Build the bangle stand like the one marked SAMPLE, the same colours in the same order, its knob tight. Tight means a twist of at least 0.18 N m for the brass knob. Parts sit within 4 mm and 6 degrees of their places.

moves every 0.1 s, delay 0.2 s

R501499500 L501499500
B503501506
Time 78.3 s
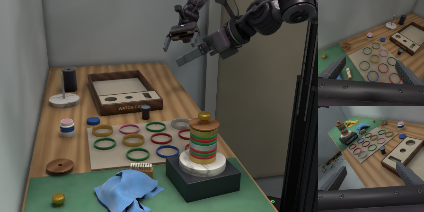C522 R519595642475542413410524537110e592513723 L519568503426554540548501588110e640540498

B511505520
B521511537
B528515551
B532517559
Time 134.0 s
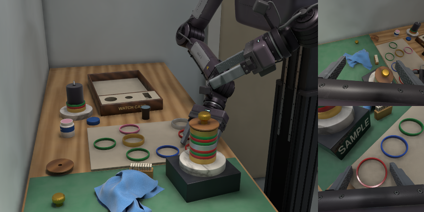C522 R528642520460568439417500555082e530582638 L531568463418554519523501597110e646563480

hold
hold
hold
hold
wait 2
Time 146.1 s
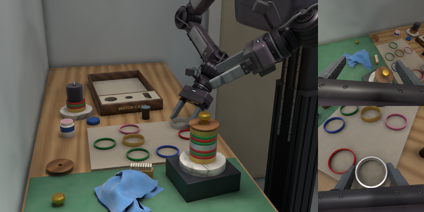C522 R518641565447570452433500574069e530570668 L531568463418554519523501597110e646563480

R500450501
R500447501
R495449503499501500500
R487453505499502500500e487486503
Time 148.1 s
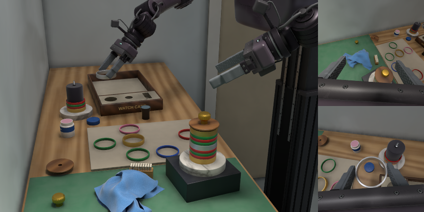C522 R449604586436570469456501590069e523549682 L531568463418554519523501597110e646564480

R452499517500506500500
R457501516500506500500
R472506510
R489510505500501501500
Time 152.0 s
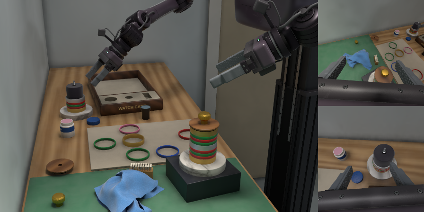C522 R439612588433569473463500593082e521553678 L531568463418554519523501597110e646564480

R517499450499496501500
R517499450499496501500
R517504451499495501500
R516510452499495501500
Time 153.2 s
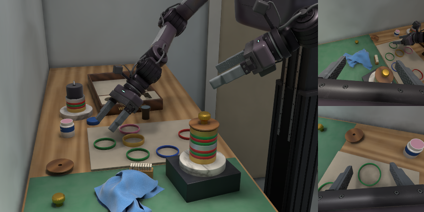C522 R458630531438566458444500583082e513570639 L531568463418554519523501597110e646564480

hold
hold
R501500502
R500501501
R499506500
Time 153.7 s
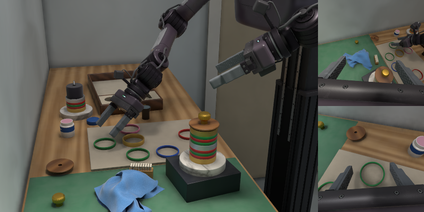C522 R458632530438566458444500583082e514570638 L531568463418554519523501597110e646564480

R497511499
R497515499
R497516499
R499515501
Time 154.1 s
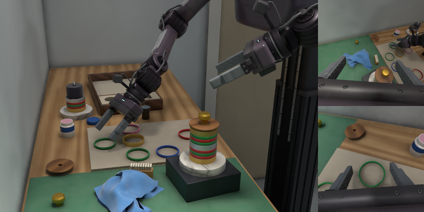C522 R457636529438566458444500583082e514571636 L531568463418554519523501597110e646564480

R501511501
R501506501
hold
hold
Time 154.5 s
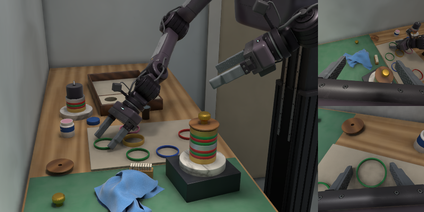C522 R457642529438566458444500583082e515572633 L531568463418554519523501597110e646563480

R501499501500499500483
hold
hold
hold
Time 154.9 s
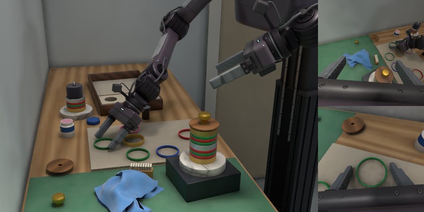C522 R457643529438566457443500582082e515572633 L531568463418554519523501597110e646564480

hold
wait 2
R500499502500500500494
hold
hold
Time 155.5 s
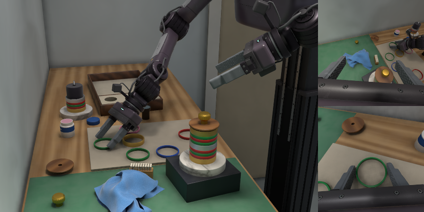C522 R457643529438566457443500582069e515572633 L531568463418554519523501597110e646564480

hold
R501491501
R501481501
R500468501
R500457501
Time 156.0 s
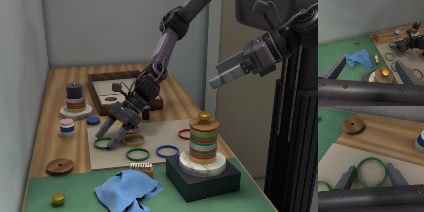C522 R457641529438566458443500582069e515572634 L531568463418554519523501597110e646564480

R500450501
R500448502e497496508
R497449507500501500500e500498508
R493455515500502500500e501498510
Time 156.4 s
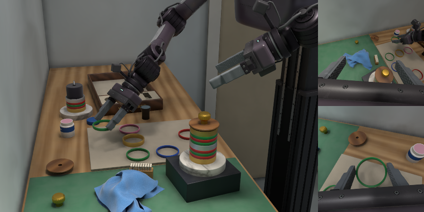C522 R457624529438566457443500582069e512568639 L531568463418554519523501597110e646564480

R486471528500504500500e502497517
R480488541500506500500e504497524
R476496547499506500500
R476499548500506500500
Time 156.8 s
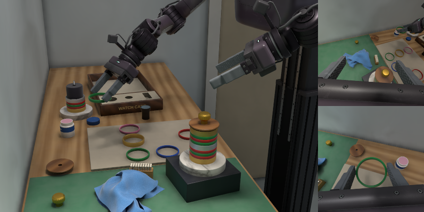C522 R453605535437566460446500584069e512567645 L531568463418554519523501597110e646563480

R476500548500506500500
R476500548500506500500
R476499548500506501500
R477499548500506500500
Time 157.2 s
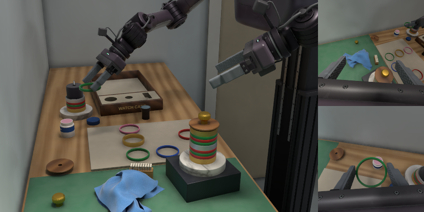C522 R442605556433566466454500589069e515564657 L531568463418554519523501597110e646563480

R476499548500506500500
R477500547500505500500e506491517
R478500546500505500500
R479501542500506500500
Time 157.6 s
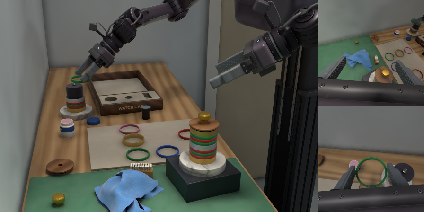C522 R431604577430566472463500593069e517559668 L531568463418554519523501597110e646563480

R486506528
R494511514
R499508505
hold
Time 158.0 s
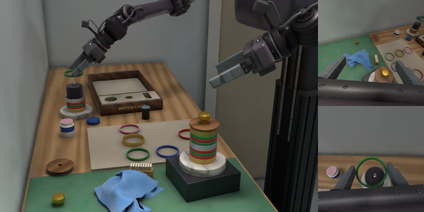C522 R422606594429566476469501595069e519555674 L531568463418554519523501597110e646563480

hold
hold
hold
R502506500
R502512500
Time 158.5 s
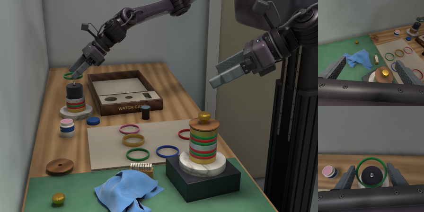C522 R421608595429566477469500595069e519555674 L531568463418554519523501597110e646563480

R502516501
R501516501
R501516500500501500500
R501517500
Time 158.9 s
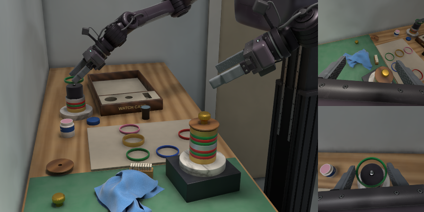C522 R422613595429566477469500595069e519556673 L531568463418554519523501597110e646563480

R501519501
R501521501
R501516501
R501510501500500500513
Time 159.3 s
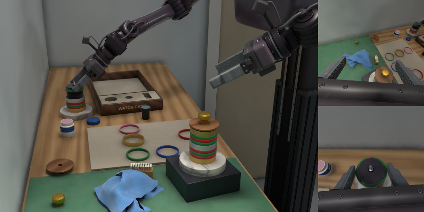C522 R422621595429566477470500595069e520559671 L531568463418554519523501597110e646563480

hold
R501500500
hold
hold
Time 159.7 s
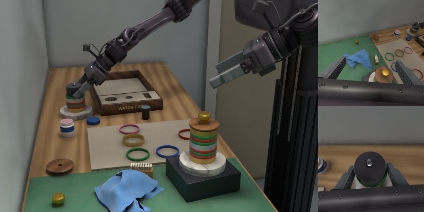C522 R422626595429566477470500595069e520561670 L531568463418554519523501597110e646563480

hold
hold
hold
R507495502
R513488504
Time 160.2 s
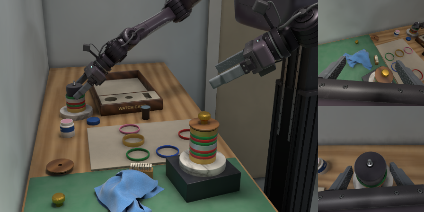C522 R422626595429566477470500595082e520561670 L531568463418554519523501597110e646563480

R518476505
R522467503500499500500
R532477493500496500500
R541490482500493500500
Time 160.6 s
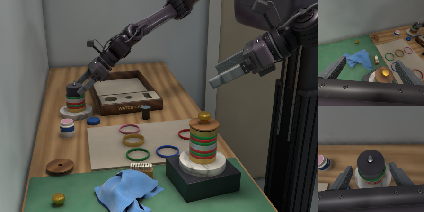C522 R426621596429566477470500595082e522557675 L531568463418554519523501597110e646563480

R546498476500492499500
R547500474500492499500
R547500474501493500500
R548500475501493500500
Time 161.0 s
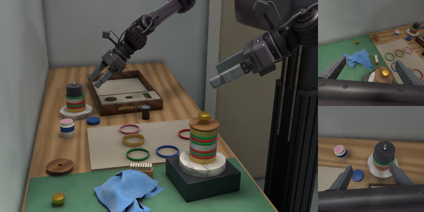C522 R443615590431567471462500592082e525553681 L531568463418554519523501597110e646563480

R548500475500492500500
R548500475500492499500
R547500475500492499500
R547500475500492500500
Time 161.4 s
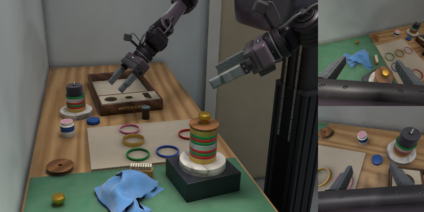C522 R464615579435567464451499587082e527554682 L531568463418554519523501597110e646563480

R548500475500492500500
R548500475500492499500
R548500475500492499500
R547499475500493500500
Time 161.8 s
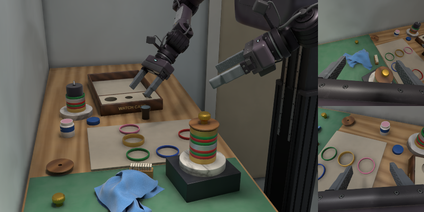C522 R485615567440568457441499581082e528559679 L531568463418554519523501597110e646563480

R547499475500493500500e502523476
R547501476500492500500
R546506477500492500500
R542513479500493500500
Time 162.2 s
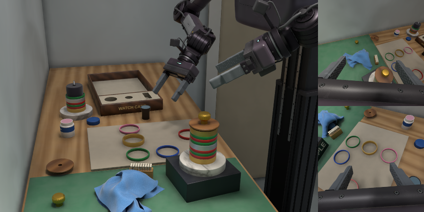C522 R506615556447569451432500573082e529567671 L531568463418554519523501597110e646563480

R528527487500495500500
R513539495
R504534500
R501522502
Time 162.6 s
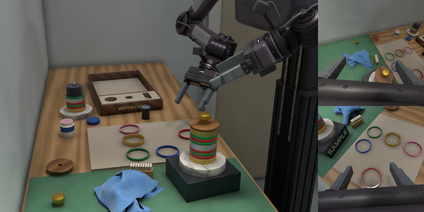C522 R524621547452569446425500566082e531576660 L531568463418554519523501597110e646563480

R500511502
hold
hold
hold
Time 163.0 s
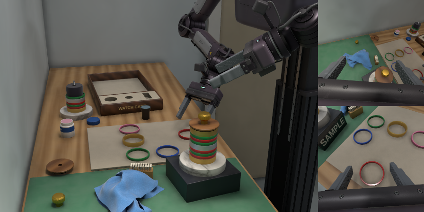C522 R525633547452569445425500566082e533577659 L531568463418554519523501597110e646563480

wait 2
R499505499
R498512497
R498516497
R499517498
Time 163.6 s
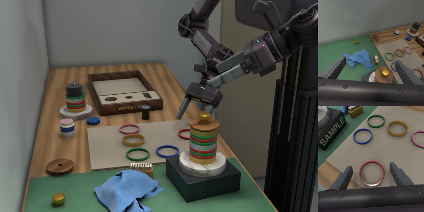C522 R524634546452569445425500566082e533577659 L531568463418554519523501597110e646563480

R499515500
R500511501
R501505502
hold
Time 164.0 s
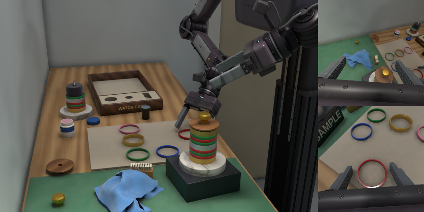C522 R523641545452569445425500566082e534579657 L531568463418554519523501597110e646563480

hold
R500500501500500500483
hold
hold
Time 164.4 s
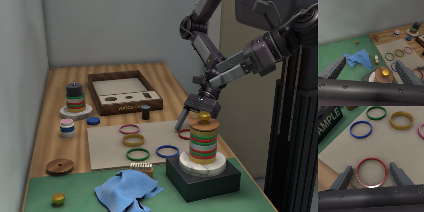C522 R523642545452569445425500566082e534579657 L531568463418554519523501597110e646563480

hold
R501499501
hold
hold
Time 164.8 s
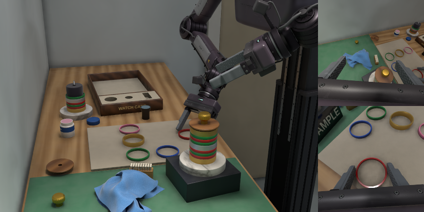C522 R523642545452569445425500566069e534579657 L531568463418554519523501597110e646563480

R501499501500500500494
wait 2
R500492501
R500481501
R500467501
R500455501
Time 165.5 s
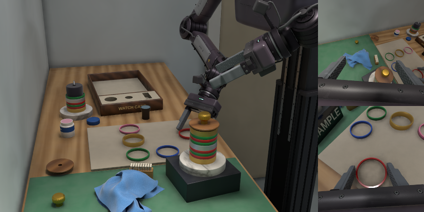C522 R523641545453569445425500566069e534579657 L531568463418554519523501597110e646563480

R500449501
R499448501e484493495
R493450505500501500500e471485494
R484456509500502500500e468477501
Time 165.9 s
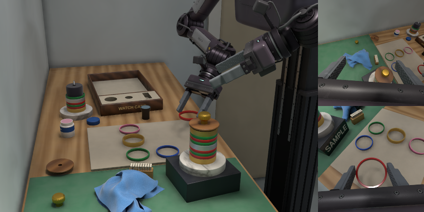C522 R523623545453569445424500565069e531576658 L531568463418554519523501597110e646563480

R471472515500505500500e492481522
R460488521499506500500e513484539
R457497524499506500500e521488540
R456499525500506500500
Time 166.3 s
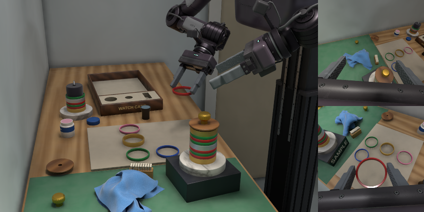C522 R515605548451569448427500568069e522569661 L531568463418554519523501597110e646563480

R455500525500506500500
R452501525500507500500
R451500525500507500500
R452499525500507500500
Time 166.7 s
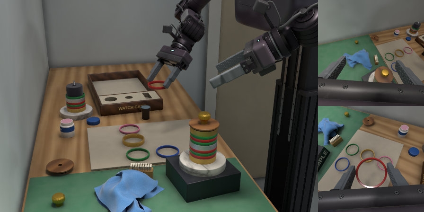C522 R496604559446569452434500575069e531565675 L531568463418554519523501597110e646564480

R452499526500507500500
R452499526500507501500
R453499525500506501500
R453499525500506500500
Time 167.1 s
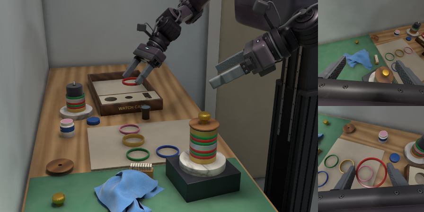C522 R473604569441569458443501582069e532563678 L531568463418554519523501597110e646563480

R453499525501507500500e493502493
R453499525500507500500
R453499524500507500500
R453498524500507501500
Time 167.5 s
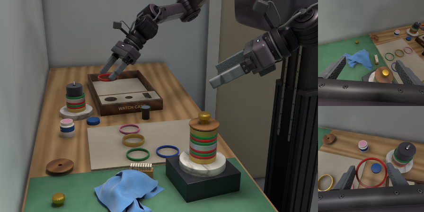C522 R452604580437569465451500587069e529562677 L531568463418554519523501597110e646563480

R454499524500507501500
R457500524500506500500
R470505517500504500500
R485510509
